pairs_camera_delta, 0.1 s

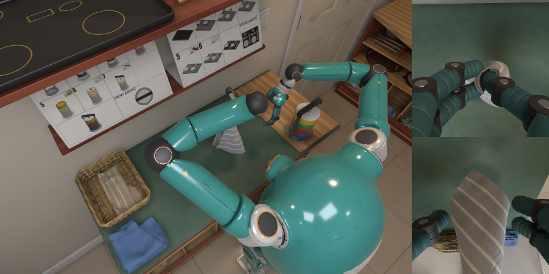R 244 -87 1177, -45 72 52, 54 69 -48, 60, tips 0 -39 146, 12 37 146, -12 38 147. L 80 -80 981, -26 6 96, 86 -44 26, 0, tips 0 8 146, 12 -5 148, -12 -4 146. Base. Camera 1148, -3 -56 -83

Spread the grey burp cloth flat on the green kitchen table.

R: position x=+0 y=+0 z=+0 grip=+1 thumb thumb_x=+0 thumb_y=-1 thumb_z=+0 index index_x=+0 index_y=+0 index_z=+0 middle middle_x=+0 middle_y=+0 middle_z=+0 | L: position x=-10 y=+14 z=+14 rotation rx=-1.5 ry=+1.9 rz=+1.2 thumb thumb_x=+0 thumb_y=-32 thumb_z=-21 index index_x=+0 index_y=+26 index_z=-15 middle middle_x=+0 middle_y=+23 middle_z=-14
